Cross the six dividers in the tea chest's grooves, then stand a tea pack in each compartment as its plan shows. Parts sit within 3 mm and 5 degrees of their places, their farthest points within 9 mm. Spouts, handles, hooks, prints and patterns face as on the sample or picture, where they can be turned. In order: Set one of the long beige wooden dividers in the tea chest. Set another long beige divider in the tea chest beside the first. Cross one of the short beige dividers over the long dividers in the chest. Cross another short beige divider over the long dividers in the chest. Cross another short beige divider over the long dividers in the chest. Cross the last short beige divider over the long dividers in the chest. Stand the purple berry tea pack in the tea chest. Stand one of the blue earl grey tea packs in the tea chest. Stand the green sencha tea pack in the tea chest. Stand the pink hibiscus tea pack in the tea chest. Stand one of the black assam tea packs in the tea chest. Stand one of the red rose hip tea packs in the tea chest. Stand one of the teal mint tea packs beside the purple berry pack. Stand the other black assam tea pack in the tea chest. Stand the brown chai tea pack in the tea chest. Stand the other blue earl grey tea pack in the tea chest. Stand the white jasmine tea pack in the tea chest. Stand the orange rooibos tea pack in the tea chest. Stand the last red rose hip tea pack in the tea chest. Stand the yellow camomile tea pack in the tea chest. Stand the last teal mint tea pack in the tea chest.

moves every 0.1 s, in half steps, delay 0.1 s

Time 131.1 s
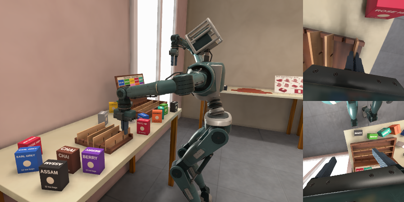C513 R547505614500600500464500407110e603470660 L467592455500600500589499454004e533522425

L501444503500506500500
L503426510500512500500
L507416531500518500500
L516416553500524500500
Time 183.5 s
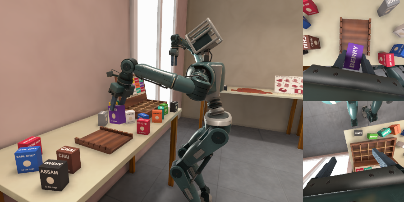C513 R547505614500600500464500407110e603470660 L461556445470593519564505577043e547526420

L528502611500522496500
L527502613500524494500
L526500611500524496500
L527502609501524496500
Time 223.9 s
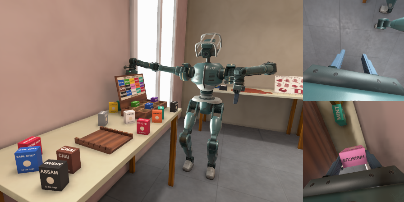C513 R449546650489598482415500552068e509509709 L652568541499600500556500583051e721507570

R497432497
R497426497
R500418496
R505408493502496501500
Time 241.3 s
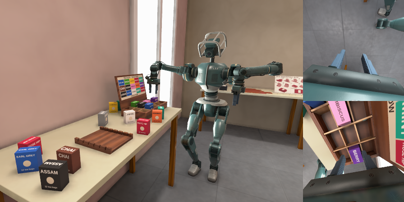C513 R504567622498600499415499553051e519507697 L643568524499600500565500576051e714507542

B518525471
B520526469
B521527467
B522529465
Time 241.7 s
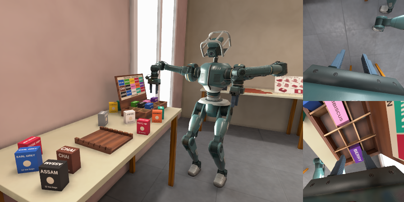C513 R505567622498600499421499561051e527507695 L634568512499600500572500570051e706507523

B523530464
B525532462
B525533460
B526534459
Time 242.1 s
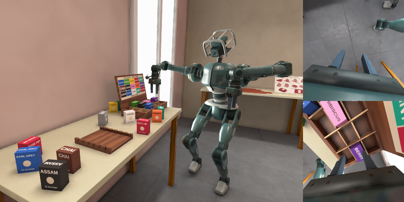C513 R506567622498600500428499569051e536507692 L623568498499600500579500561051e695507501

B527534459
B528536457
B528536455
B529537454
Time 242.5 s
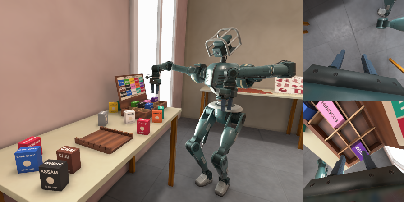C513 R508567622498600500437499578051e547507687 L607568484500600501586500551051e680507477

B530538454
B530539454
B530539453
B531539452
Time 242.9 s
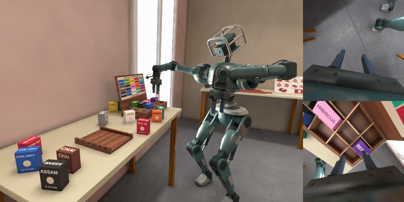C513 R510567621498600500449499586051e557507681 L589568471500600501592500538051e659507454

B531539452
B531539452
B531540452
B532540451
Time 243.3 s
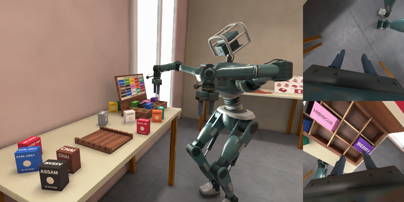C513 R511567621498600500462499592051e567507672 L568568460500600501597500525051e635507433

B531539452
B531540451
B530539452
B530539453
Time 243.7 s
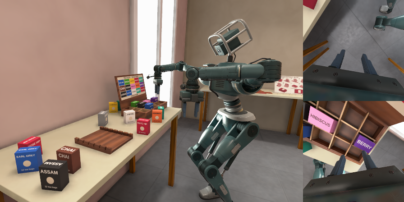C513 R513567620498600501476499597051e575507663 L545568453500600501599500510051e608507416

B530539454
B530538454
B529537455
B529537455
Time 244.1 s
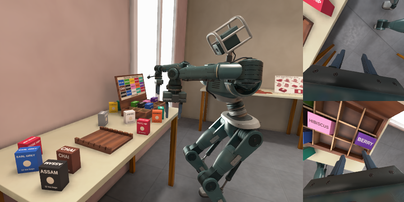C513 R514567618498600501489499599051e582507652 L523568449500600501600500496051e580507404

B528536456
B527535457
B526534459
B526533460
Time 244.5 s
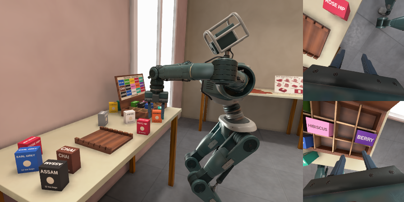C513 R515567617499600501502499600051e587507642 L502568448500600501599500483051e552507396

B525532462
B524531463
B522529464
B521528466
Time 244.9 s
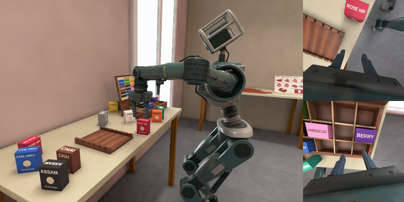C513 R515567616499600501514499599051e589507633 L483568449500600501596500472051e528507392

B520527468
B519526470
B518524471
B517522473
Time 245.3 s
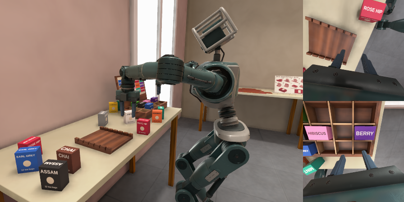C513 R516567615499600501523499597051e591507625 L468568452500600501593500463051e508507391

B516520475
B514519478
B512517480
B511515482
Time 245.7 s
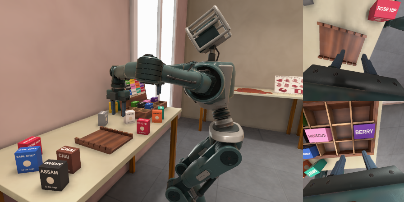C513 R516567614499600501530499595051e592507619 L456568455500600501590500456051e493507391

B510513484
B509511487
B507510488
B505508491
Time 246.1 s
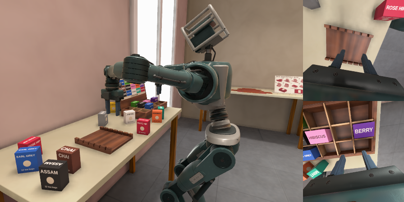C513 R516567614499600502534499594051e592507615 L449568458500600501588500452051e483507392

B504506493
B503504496
hold
hold
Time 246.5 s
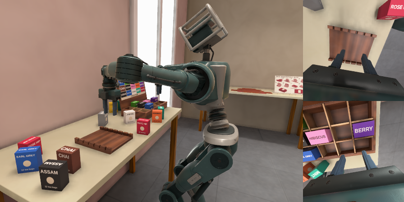C513 R516567613499600502536499593051e592507614 L446568458500600501587500451051e480507392

hold
hold
hold
R496492473500500500509 L491490479
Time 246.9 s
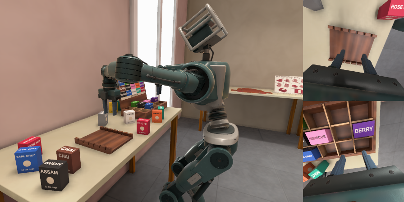C513 R516567613499600502536499593051e592507614 L447568458500600501587500451051e480507392

R490484443 L479480453
R483484416 L469484430
R480490400500498500500 L466498422
R480496391e452476490 L469512437
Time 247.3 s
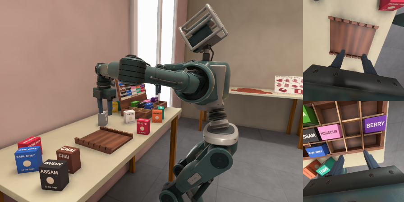C513 R513564597499600502535499594060e587504613 L441565445500600501587500451051e485509385

R481498394e446472485 L481518461
R481500394e439472481 L490514481
R480500391498498499500
R479500393
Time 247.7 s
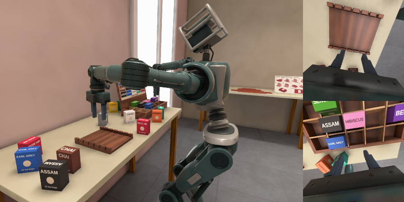C513 R508564574499600502535499594060e574498610 L438568440500600501587500451051e486511383

R480500396
R481500394
R479500393500498500500e421474450
R479500393
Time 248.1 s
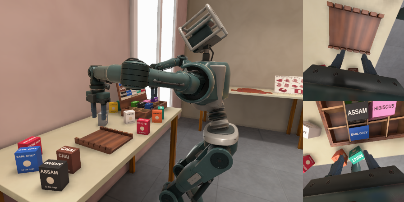C513 R503564551499600502534499594060e557494601 L438568440500600501587500451051e486510383

R479500393
R480500396
R479500393
R479500393499498502500
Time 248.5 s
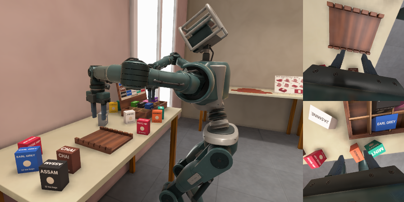C513 R499564528499600502534498594060e540491587 L438568440500600501587500451051e486510383

R479500393
R479500393500498500500e444496412
R481502394e452498409
R479506393e456506408
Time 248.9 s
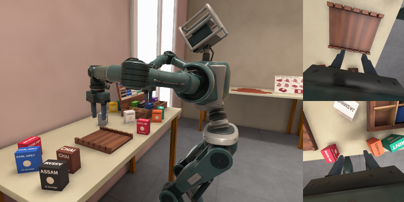C513 R494564505499600502532498595060e528490568 L438568440500600501587500451051e486510383

R478514395497498501500e461514408
R480530402
R485544417
R490548447
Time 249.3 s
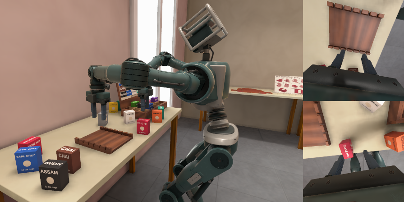C513 R490570484499600501531499595060e520495549 L438568440500600501587500451051e486510383

R493544478
R498530495
R500514500
hold
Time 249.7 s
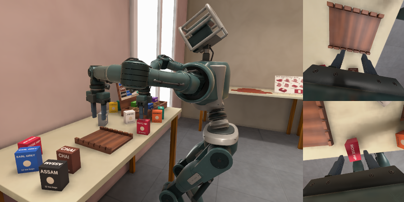C513 R489577481499600501532499595060e518499546 L438568440500600501587500451051e486510383

R499500502
hold
hold
R497516501499498497500
R497532501497498497500
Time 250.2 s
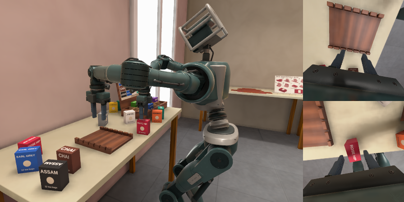C513 R489578481499600501531499595060e518500546 L438568440500600501587500451051e486510383

R500540500
R500536500
R500528500
R500518500
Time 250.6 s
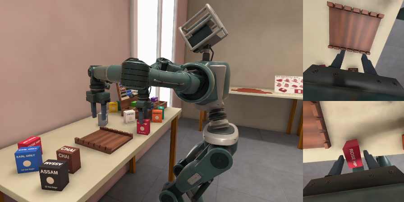C513 R488586481500600500531500595060e517504546 L438568440500600501587500451051e486510383

hold
hold
R500500500500500500482
hold
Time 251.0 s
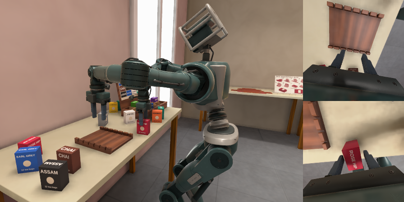C513 R488587481500600500531500595057e516504546 L438568440500600501587500451051e486510383

hold
hold
hold
hold
R500474500500496500500
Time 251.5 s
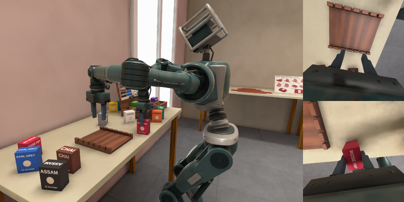C513 R488587481500600500531500595043e516504546 L438568440500600501587500451051e486510383

R501444503500492500500
R502418511500486500500
R504406523500478500500
R509406542500472500500
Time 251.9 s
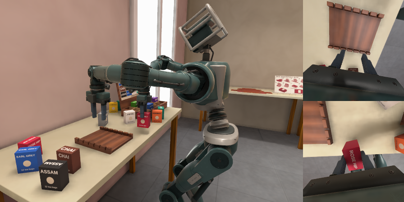C513 R489571483500600500521500598043e519497550 L438568440500600501587500451051e486510383

R514416563500470500500
R517438584500472500500
R519460595500472500500
R523476603501472498500
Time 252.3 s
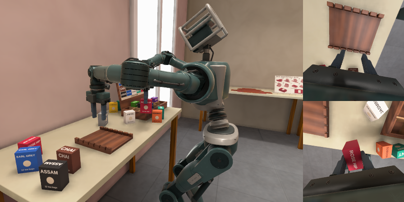C513 R493557500500600500499500600043e527490567 L438568440500600501587500451051e486510383

R524488606501472498500
R523496607500472500500
R521500607500474500500
R523502607501472498500e564512578
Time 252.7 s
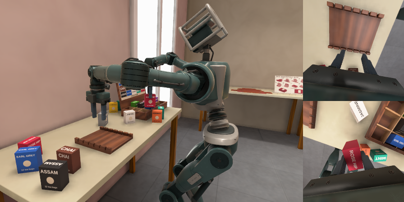C513 R498555523500600499478501598043e539493587 L438568440500600501587500451051e486510383

R524502606501472498500
R523500607500472500500
R523500607500472500500
R523500607502472501500
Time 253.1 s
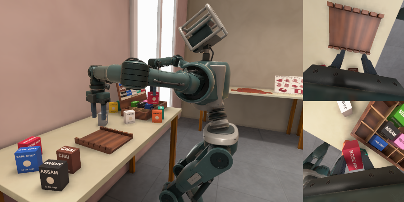C513 R503555546500600499459501591043e555497602 L438568440500600501587500451051e486510383

R521500607502472501500
R523500607500472500500e577522538
R522500605501472498500e574518531
R522498605501472498500e570520525
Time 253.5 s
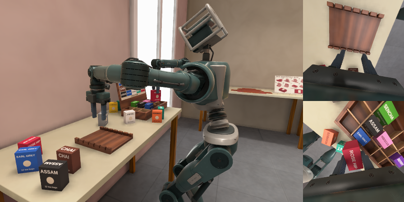C513 R509555569500600499441501581043e572502610 L438568440500600501587500451051e486510383

R523498607500472500500e569526522
R522500609502472501500e564520516
R521502607502470501500
R520500604500470500500
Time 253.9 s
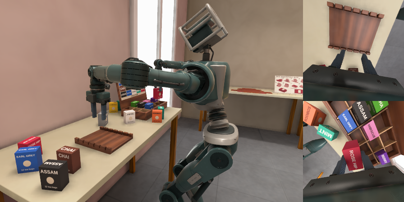C513 R514555592500600500425500566043e586507614 L438568440500600501587500451051e486510383

R521500607500472500500
R523504607502472501500
R521508600502474501500
R516512581500478500500
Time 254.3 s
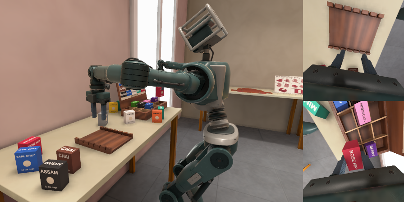C513 R519556615500600499413500550043e594511615 L438568440500600501587500451051e486510383

R512514558500482500500
R505514532
R502512511
R500508500
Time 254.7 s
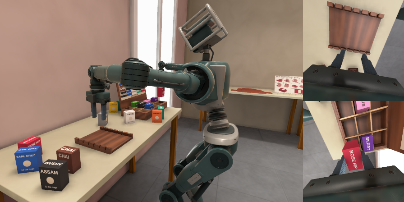C513 R521559623500600499410500543043e595513615 L438568440500600501587500451051e486510383

R499504497
hold
R500500500
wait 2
R498526499502500501500
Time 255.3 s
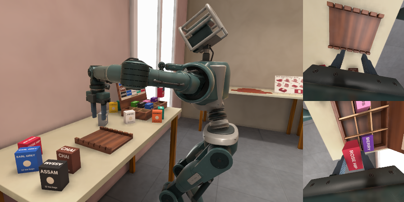C513 R521560623500600499410500543043e596513615 L438568440500600501587500451051e486510383

R499556497
R501582498502498501500e502510501
R500588500e497510501
R498574499502500501500e497514501
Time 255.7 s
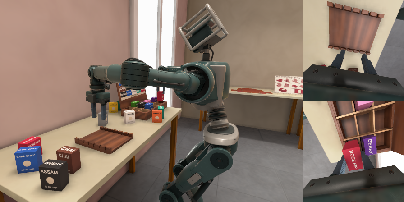C513 R521573623500600501409499542043e596515615 L438568440500600501587500451051e486510383

R501556498
R500530500
R500512500
hold
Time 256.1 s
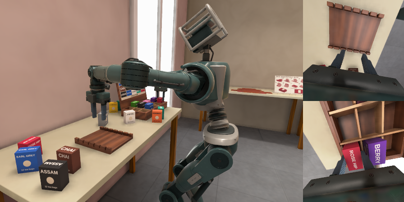C513 R521583623500600501409499542043e595517615 L438568440500600501587500451051e486511383

R500500500
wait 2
R500502500
R500504500500500500508
hold
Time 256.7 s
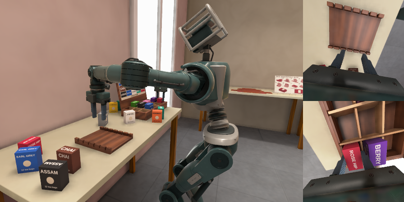C513 R521583623499600501409499542043e595517615 L438568440500600501587500451051e486511383

hold
hold
R501496498
R501470498
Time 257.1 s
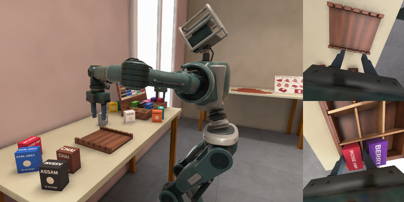C513 R521583623500600501409499542051e595517615 L438568440500600501587500451051e486511383

R500446494
R498442465500492500500
R498454433498486499509
R498474409498482499500
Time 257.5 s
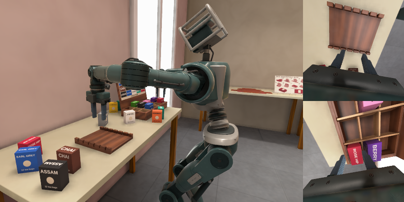C513 R520572616499600501407499538055e596515615 L438568440500600501587500451051e486511383

R497488396500480500500
R498496394500480500500
R497500390498480499500e468486499
R497500392498480499500
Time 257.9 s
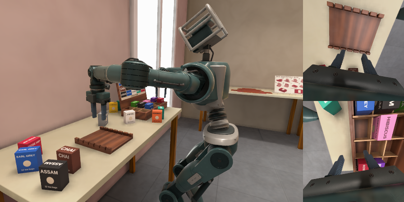C513 R519571593499600501403499524060e592514615 L438568440500600501587500451051e486510383

R497500390498478499500
R499502392498480499500
R499504392498480499500
R498508394500480500500e427486485
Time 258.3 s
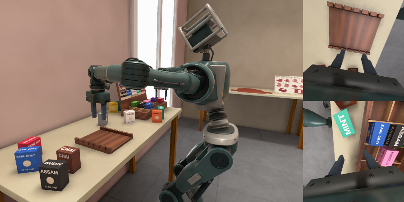C513 R519571569500600501400500508060e579511614 L438568440500600501587500451051e486510383

R499512403500482500500e426484480
R498520433498486499500
R499526459497490501500
R500520483
